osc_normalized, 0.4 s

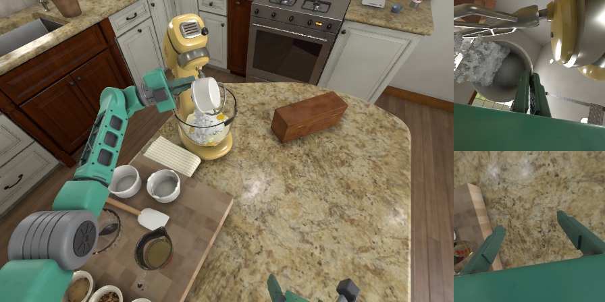R 343 -96 1085, 38 16 -91, 3 -99 -16, 104. L 702 346 1252, 65 -75 15, 15 32 94, 6. Base. Camera 265 32 1641, 52 26 -82, 45 -89 0

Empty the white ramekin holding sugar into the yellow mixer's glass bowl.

[0.000, 0.000, 0.000, 0.000, 0.000, 0.000, -1.00, -0.025, 0.078, 0.005, -0.237, -0.083, 0.000, 1.00, 0.000, 0.000, 0.000]
